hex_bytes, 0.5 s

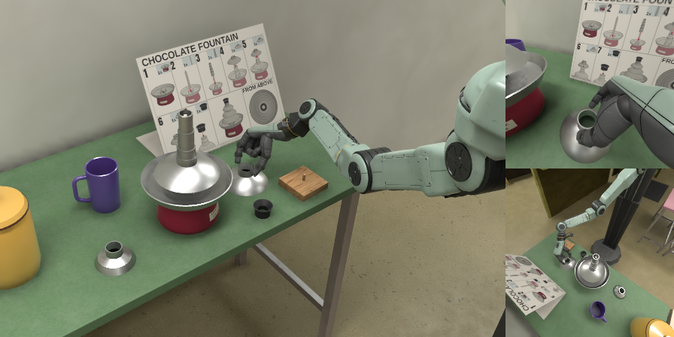R 34 1065 1436, -38 86 -33, -66 1 75, 37, tips 20 18 149, 19 96 150, 8 53 89, -14 49 79. Camera 1128, 3 60 80, 100 -5 0

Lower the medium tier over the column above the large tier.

7CA7FC85B800800800E3D80C8BB7DE81B70A7D28017FE7EE8008007E5
